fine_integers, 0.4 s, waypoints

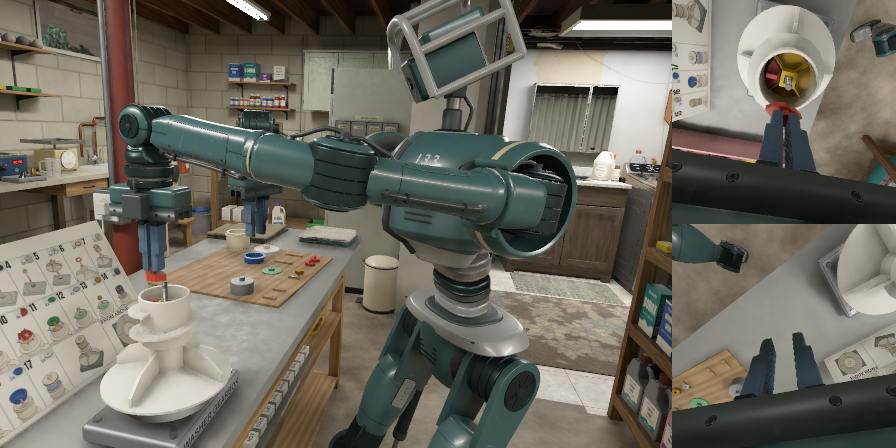R 378 -155 287, 0 0 -100, 85 53 0, 20. L 576 3 283, 0 1 -100, -80 60 0, 5. Base. Camera 580 703 507, -40 -89 -22, -92 40 5
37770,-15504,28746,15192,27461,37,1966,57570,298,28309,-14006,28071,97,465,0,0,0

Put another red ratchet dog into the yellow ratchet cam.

37784,-15493,28732,15188,27473,30,1966,55068,-3058,26536,-14037,28189,28,0,-7,-8,-1
